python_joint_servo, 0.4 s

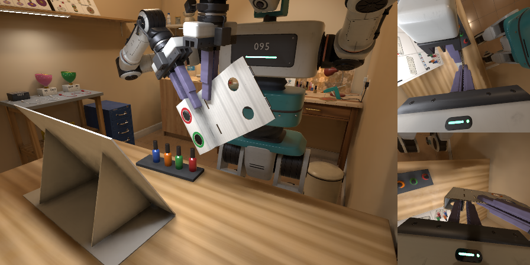R joints 69 53 -48 122 100 -83 -95, 405 -103 260, 12 57 -82, 29 76 57, 16. L joints 115 4 -93 78 122 -91 146, 404 -61 294, -11 -9 -99, -95 31 8, 2. Torso joints 366. Camera 934 194 413, -83 -44 -35, -47 88 0
right.servo_j([1.204, 0.926, -0.842, 2.122, 1.740, -1.447, -1.653])
right.gripper.move(0.016)
left.servo_j([2.003, 0.075, -1.619, 1.361, 2.126, -1.588, 2.553])
left.gripper.move(0.002)
torso.move(0.366)

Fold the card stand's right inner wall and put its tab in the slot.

right.servo_j([1.284, 0.916, -0.808, 2.024, 1.846, -1.569, -1.714])
left.servo_j([1.982, 0.101, -1.615, 1.357, 2.136, -1.569, 2.573])
left.gripper.move(0.000)
